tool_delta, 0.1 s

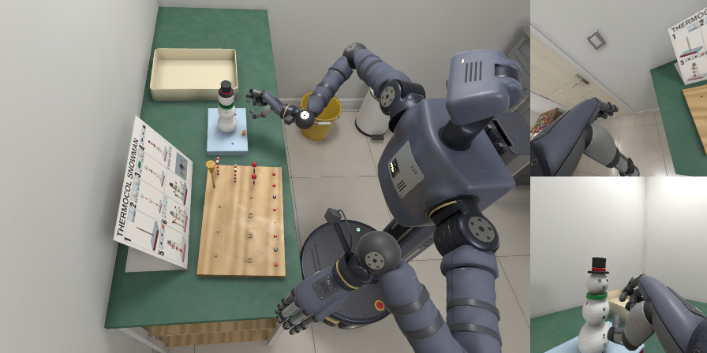R 4 932 912, -85 52 6, -35 -65 68, 14, tips 17 27 106, 17 68 108, 6 43 74, -10 40 66, -21 39 60. L 139 740 170, 0 100 0, 88 0 48, 96, tips 15 12 123, 21 -106 124, 4 -106 125, -13 -107 122, -28 -104 102. Base. Camera 1090, 6 84 54, 100 -7 0

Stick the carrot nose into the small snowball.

R498495504508489486501t500500500i500500500m500500500r501500500l501500500 L500500500
